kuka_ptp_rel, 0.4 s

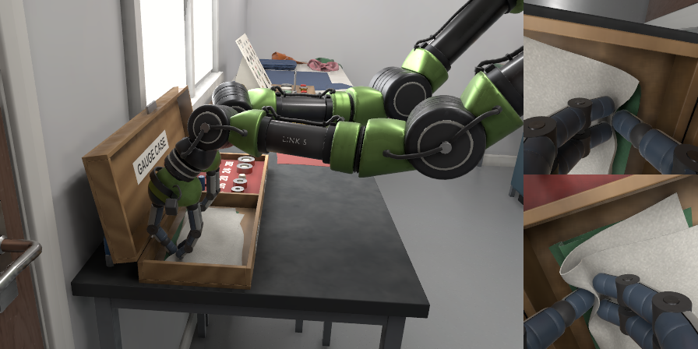R joints -15 36 57 -20 -58 -148, 728 -81 37, 0 0 -100, -98 20 0, 0, tips 0 -21 144, 12 -5 144, -12 -5 144. L joints -14 37 55 -14 -54 -159, 738 84 36, 0 0 -100, 100 6 0, 0, tips 0 10 146, 12 -6 147, -12 -5 147. Torso joints 678. Base. Camera 556 800 464, 5 -93 -36, -100 -6 3

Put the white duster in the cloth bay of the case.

R: GRIP(28.6)
R: SET_thumb({thumb_x 0.0, thumb_y -8.2, thumb_z 2.1})
R: SET_index({index_x 0.0, index_y 26.6, index_z 3.2})
R: SET_middle({middle_x 0.0, middle_y 25.6, middle_z 2.8})
L: GRIP(19.1)
L: SET_thumb({thumb_x 0.0, thumb_y 20.1, thumb_z 3.9})
L: SET_index({index_x 0.0, index_y -21.0, index_z 3.0})
L: SET_middle({middle_x 0.0, middle_y -21.4, middle_z 2.9})
